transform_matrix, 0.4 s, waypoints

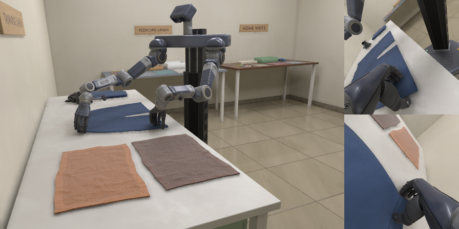R 730 -323 816, 13 -16 -98, 77 63 0, 55, tips 15 11 124, 21 81 126, 4 82 125, -12 82 122, -27 85 109. L 511 37 816, 0 -1 -100, 65 76 -1, 55, tips 15 -12 124, 21 -82 125, 4 -82 125, -12 -82 122, -27 -85 109. Base. Camera 1753 747 1301, -85 -44 -28, -45 89 -3
right matrix: -0.619 0.774 0.132 0.730 0.758 0.633 -0.160 -0.323 -0.207 0.001 -0.978 0.816; gripper: 0.055; thumb: 0.015 0.011 0.124; index: 0.021 0.081 0.126; middle: 0.004 0.082 0.125; ring: -0.012 0.082 0.122; little: -0.027 0.085 0.109
left matrix: -0.757 0.654 0.000 0.511 0.654 0.757 -0.009 0.037 -0.006 -0.006 -1.000 0.816; gripper: 0.055; thumb: 0.015 -0.012 0.124; index: 0.021 -0.082 0.125; middle: 0.004 -0.082 0.125; ring: -0.012 -0.082 0.122; little: -0.027 -0.085 0.109
base: 0.000 0.000 0.000

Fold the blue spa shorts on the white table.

right matrix: -0.621 0.774 0.127 0.729 0.756 0.633 -0.163 -0.324 -0.207 -0.005 -0.978 0.812; gripper: 0.047; thumb: 0.015 0.017 0.124; index: 0.021 0.077 0.125; middle: 0.004 0.077 0.125; ring: -0.012 0.077 0.122; little: -0.027 0.081 0.109
left matrix: -0.757 0.654 0.002 0.511 0.654 0.757 -0.001 0.036 -0.002 0.000 -1.000 0.813; gripper: 0.048; thumb: 0.015 -0.017 0.124; index: 0.021 -0.077 0.126; middle: 0.004 -0.077 0.125; ring: -0.012 -0.077 0.122; little: -0.027 -0.081 0.109
